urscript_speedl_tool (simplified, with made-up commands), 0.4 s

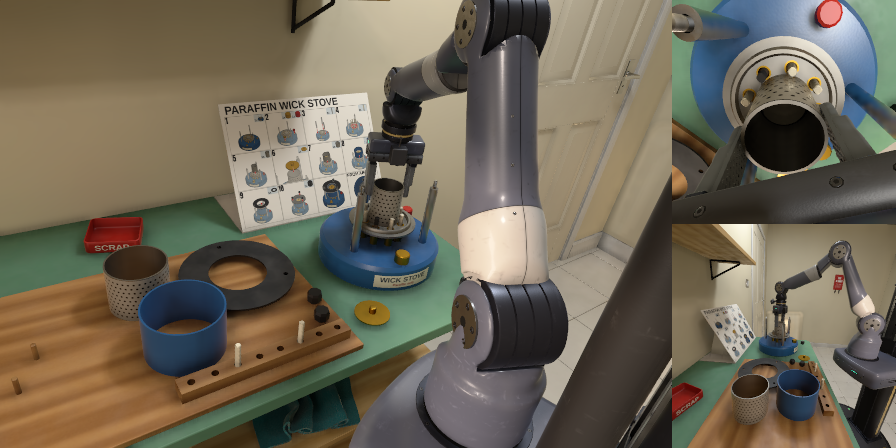R 161 477 957, 0 100 1, 100 0 8, 66. Base. Camera 650, 5 51 86, 99 -10 0

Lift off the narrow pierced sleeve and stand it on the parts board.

speedl(in_tool([-0.003, -0.002, -0.037, 0.00, 0.00, 0.00]), a=5)
rq_move(114)
set_base([0.000, 0.000, 0.000])
